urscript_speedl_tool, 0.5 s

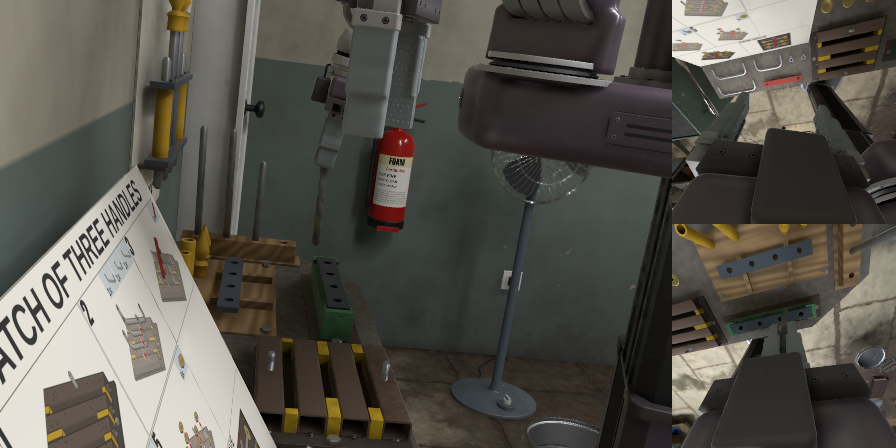R 6 171 1152, -16 99 1, -4 -2 100, 11. L 41 50 592, -1 100 0, 29 0 96, 94. Camera 386, 3 23 97, 99 -13 0

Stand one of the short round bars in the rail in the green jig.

speedl(in_tool([-0.055, -0.212, 0.024, 0.12, 0.04, -0.54]), a=5) # right
rq_move(255) # right
speedl(in_tool([-0.002, 0.000, 0.000, 0.00, 0.00, 0.00]), a=5) # left
rq_move(0) # left
